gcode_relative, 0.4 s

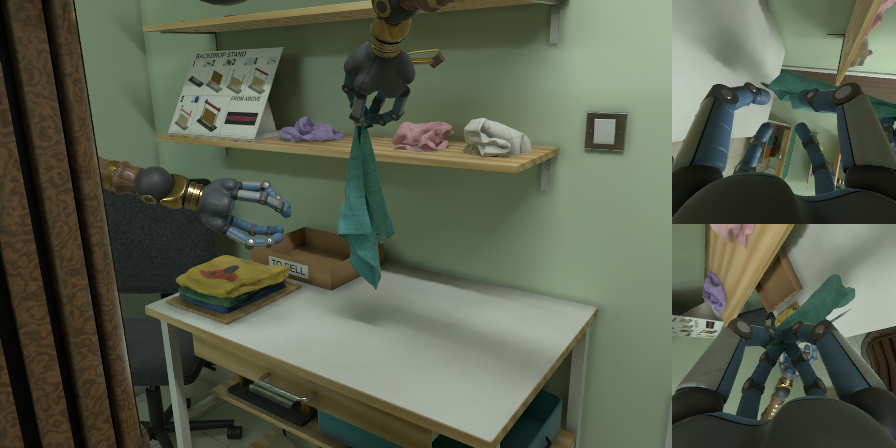R 622 -52 500, 44 51 -74, -88 6 -47, 5, tips 0 -13 174, 10 -3 172, -1 11 172, -10 1 172. L 544 145 270, 63 -70 -34, 69 29 66, 60, tips 0 39 179, 40 0 179, 0 -40 179, -40 0 179. Base. Camera -357 -725 617, 76 59 -28, 61 -79 -4

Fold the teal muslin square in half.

T1 G91 G1 X0.0 Y0.0 Z0.0 A0.0 B0.0 C0.0 S0.0
T2 G91 G1 X0.0 Y0.0 Z0.0 A0.0 B0.0 C0.0 S60.1
